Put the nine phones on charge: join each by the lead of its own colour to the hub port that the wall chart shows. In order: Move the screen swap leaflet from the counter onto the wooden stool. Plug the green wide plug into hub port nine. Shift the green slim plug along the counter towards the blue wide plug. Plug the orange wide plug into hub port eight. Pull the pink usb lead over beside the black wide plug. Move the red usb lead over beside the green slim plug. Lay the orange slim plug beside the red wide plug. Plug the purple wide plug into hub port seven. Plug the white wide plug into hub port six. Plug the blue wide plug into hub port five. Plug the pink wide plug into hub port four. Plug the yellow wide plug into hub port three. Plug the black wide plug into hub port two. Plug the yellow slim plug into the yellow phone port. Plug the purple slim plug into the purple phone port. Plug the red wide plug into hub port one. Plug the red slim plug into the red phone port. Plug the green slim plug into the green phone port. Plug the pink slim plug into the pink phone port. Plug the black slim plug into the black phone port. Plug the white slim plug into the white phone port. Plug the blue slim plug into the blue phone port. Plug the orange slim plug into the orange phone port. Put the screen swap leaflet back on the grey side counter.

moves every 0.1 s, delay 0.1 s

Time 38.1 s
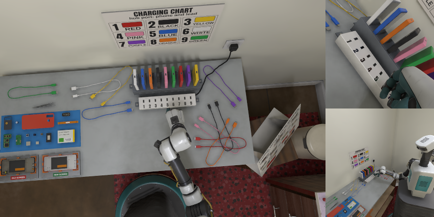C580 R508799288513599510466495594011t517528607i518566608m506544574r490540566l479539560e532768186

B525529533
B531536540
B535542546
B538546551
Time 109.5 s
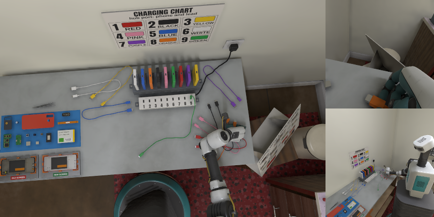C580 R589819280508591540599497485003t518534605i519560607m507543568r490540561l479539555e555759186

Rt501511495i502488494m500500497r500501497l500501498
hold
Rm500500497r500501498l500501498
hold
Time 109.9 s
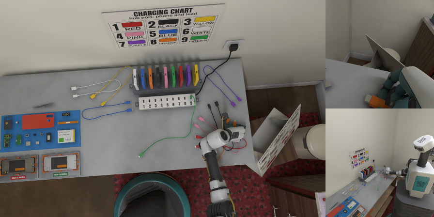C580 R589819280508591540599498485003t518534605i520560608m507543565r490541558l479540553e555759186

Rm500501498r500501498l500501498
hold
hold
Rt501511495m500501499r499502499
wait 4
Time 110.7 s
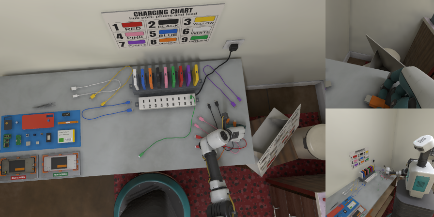C580 R589819280508591540599498485004t518534605i520560608m507545562r490543556l478541551e555759186

R500497499
R500489499
R500478500t501510496i500489494
R500469501500500498500t501506498i499492497
R500459509499498494500t501504498i500494497
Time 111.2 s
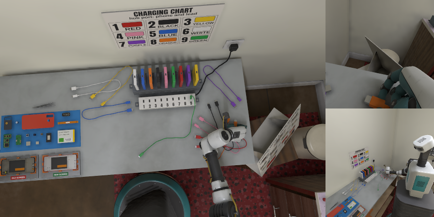C580 R590813280509591540599497485004t517534606i519560608m507545562r490543556l478541551e560757185

R498453517498496490500
R492446521498496488500t501505498i501493497
R485442518499495487500i501494497
R474443511499495487500i501493497
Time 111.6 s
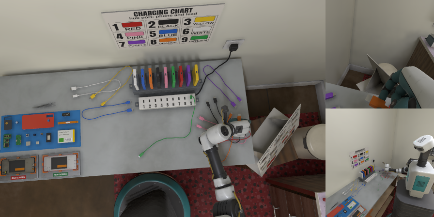C580 R589795286518591538598485489004t517534606i518560608m507545562r490543556l478541551e560755190

R465447504499495487500t501507497i501492496
R458450499499495488500t501508496i502491495
R456451496500495488500t501510495i502490494
R455453493500495489500t501511495i502489494
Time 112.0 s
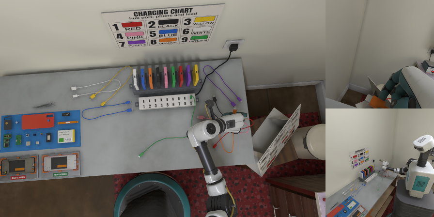C580 R576772289531587538594467497004t517534606i518560608m507545562r490543556l478541551e553757194

R455454490500495489500t502512494i503488493
R454456484500495489500
R455458480500495490500i502488493
R459462478500495491500
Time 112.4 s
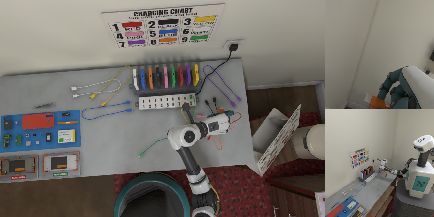C580 R558751285542581541588452504004t517534606i522559608m507545562r490543556l478541551e538762197

R464467479500496492500
R472476483500497494500
R481484489500498496500
R491493495
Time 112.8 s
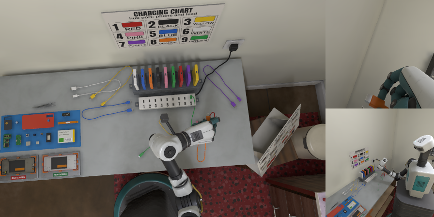C580 R543737277548576543582443509003t517534606i520559608m507545562r490543556l478541551e522766196

hold
hold
R499501499
hold
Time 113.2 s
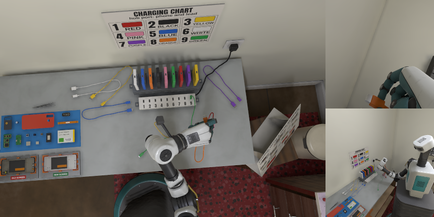C580 R541735276549575543581442509003t517534605i520559608m507545562r490543556l478541551e519766196

hold
hold
R498501499
hold
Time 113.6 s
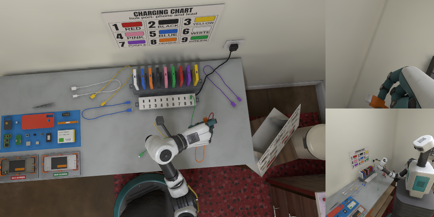C580 R541735276549575543581442509003t517534605i520559608m507545562r490543556l478541551e519766196

hold
hold
hold
hold
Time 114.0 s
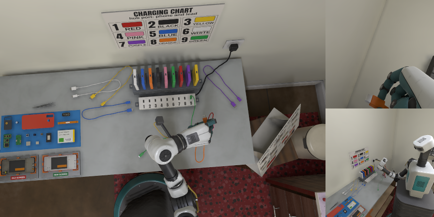C580 R541735276549575543581442509003t517534605i520559608m507545562r490543556l478541551e519766196

hold
hold
hold
hold
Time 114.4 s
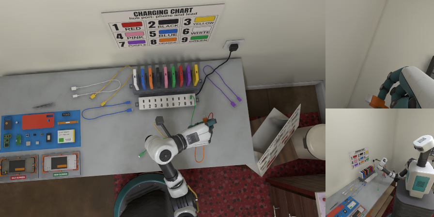C580 R541735276549575543581442509003t517534605i520559608m507545562r490543556l478541551e519766196

hold
R499488498499494501500
R498475496498488504500t503511495
R491462493496482507500
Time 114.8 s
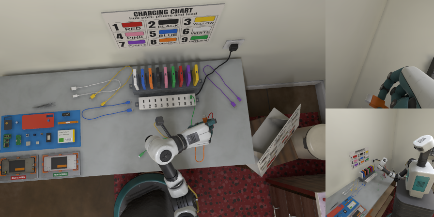C580 R540732275546576545581443515003t517534605i520559608m507545562r490543556l478541551e520765198

R480458493495476508500
R465467495494472508500
R452481498493472509500
R445492499493472509500
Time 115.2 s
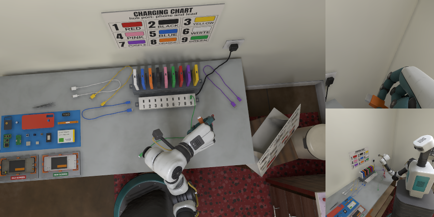C580 R532719274523583551578453542003t517534605i520559608m507545562r490543556l478541551e516761205

R444497500494472508500
R445503501494472507500t503510495i500489494
R445507502493472507500t503512494i500488493
R445511502493473506500t503512495
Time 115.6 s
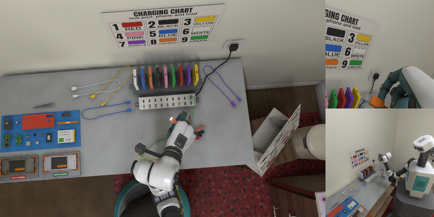C580 R508717274493589545558467574003t518534605i520559608m507545562r490543556l478541551e497757207

R445513502493473506500i502489494
R445516502492473506500
R446517502492473506500
R445518503493473506500
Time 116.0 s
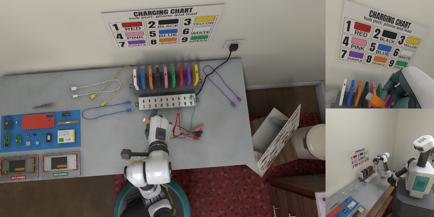C580 R484722275470591528527480594003t519534606i518559608m507545562r490543556l478541551e489755205

R450520503494475504500
R473532504496484497500
R499546506498494489500
R515554506500499485500t500510496i502490495
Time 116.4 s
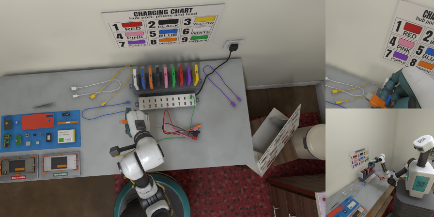C580 R465731276462592508494489599003t519534606i518559608m507545562r490543556l478541551e487756203

R518556506501500483500t500508496i502491495
R520555506502501482500t501510495i502490495
R521554506502501482500t501511495i502489494
R526551507502502480500t501512494i502488493
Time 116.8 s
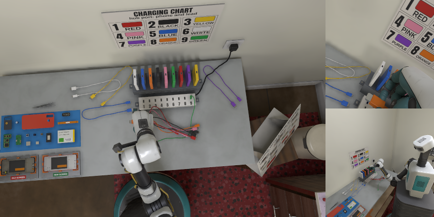C580 R473754279484598508491491599003t518534606i518559608m507545562r490543556l478541551e491763194

R530547508502503479500
R534543508504504478500
R537540508505505477500
R540537509505505476500
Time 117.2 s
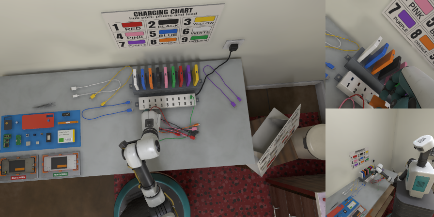C580 R487774283514598511492490599003t518534606i518559608m507545562r490543556l478541551e496768186

R541534511506505475500
R544532514507504475500
R545528516507503475500
R546522521507503475500
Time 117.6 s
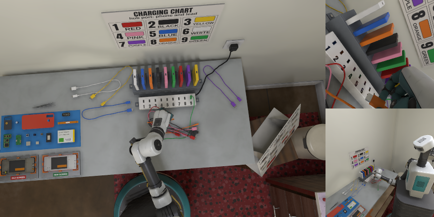C580 R506788287548586516494485599003t518534606i518559608m507545562r490543556l478541551e505771183

R544517526507503475500
R538507534507503477500t501510495i502490495
R530502539505503480500t501511495i502489494
R517506535495501486500t501512494i502488494
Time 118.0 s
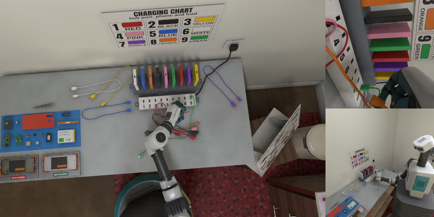C580 R525794299576562520492479597003t518534606i518559608m507545562r490543556l478541551e513769189

R505515526485500494500
R499516516484500498500i503487493
R498512510487500499500
R498507504
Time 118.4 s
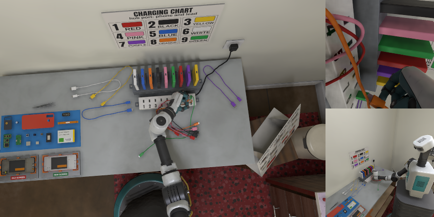C580 R531799311584554509491497600003t517534606i521559608m507545562r490543556l478541551e509759207

R499502501t502511495i498489494
Rt502507497i496493496
Rt502506498i497494497
hold
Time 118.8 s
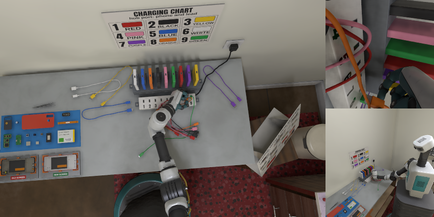C580 R530800311584554507491500600003t516534606i520559608m507545562r490543556l478541551e508758208

hold
hold
R500500500
hold
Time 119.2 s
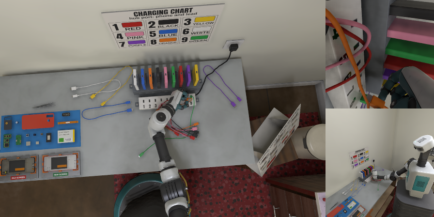C580 R530800311584554507491500600004t517533607i519559608m507545562r490543556l478541551e508758208

hold
hold
hold
hold
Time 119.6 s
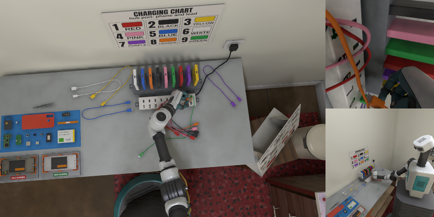C580 R531799312584554507491500600004t517533607i519559608m507545562r490543556l478541551e508758208

hold
hold
hold
hold
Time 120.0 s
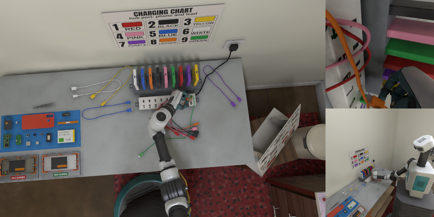C580 R531799312584554507491500600004t517533607i519559608m507545562r490543556l478541551e508758208

hold
R499504504502500495500
R499508508505500490500
R498509507505500492500
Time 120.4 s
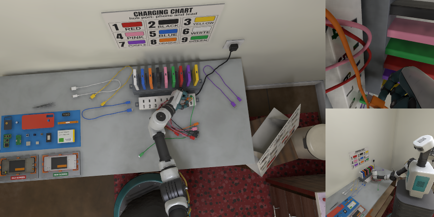C580 R531800312585552508491500600004t517533607i519559608m507545562r490543556l478541551e508757209

R498508503503499496500
hold
hold
R500500499
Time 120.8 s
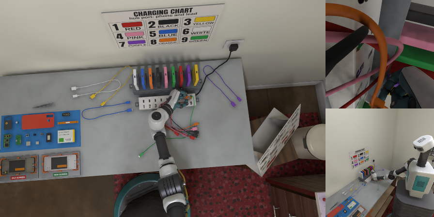C580 R530803315589545510490496599004t517533607i519559608m507545562r490543556l478541551e506754213

hold
hold
hold
hold
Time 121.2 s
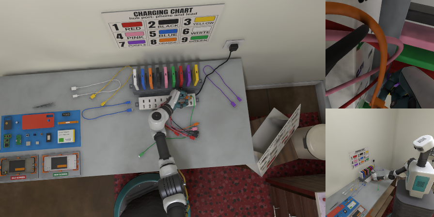C580 R530803314589545511490496599004t517533607i519559608m507545562r490543556l478541551e506754212

hold
R500501500
R501502501
hold
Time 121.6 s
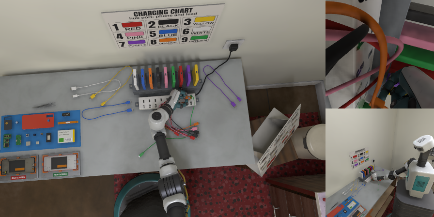C580 R530803315589545511490496599004t517533607i519559608m507545562r490543556l478541551e506754213

hold
R500502499
hold
R500502500
